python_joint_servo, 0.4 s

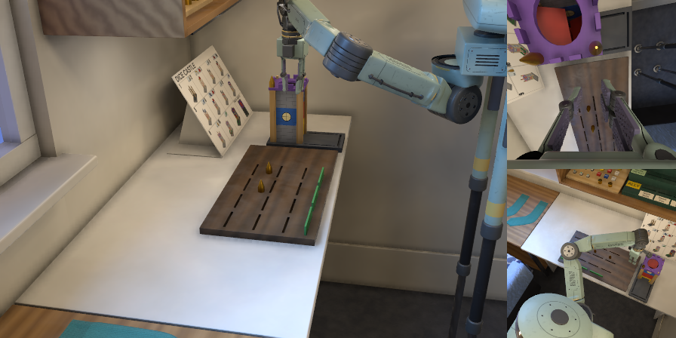R joints -39 114 76 99 64 98 35, 682 -126 237, 0 -1 -100, -99 16 -1, 32. Torso joints 618. Base. Camera 410 1566 770, 21 -88 -43, -98 -22 -3
arm.servo_j([-0.686, 1.992, 1.330, 1.720, 1.115, 1.719, 0.613])
arm.gripper.move(0.032)
torso.move(0.618)
base.move(0.000, 0.000, 0.000)

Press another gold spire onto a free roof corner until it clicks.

arm.servo_j([-0.816, 1.952, 1.410, 1.780, 1.164, 1.639, 0.409])
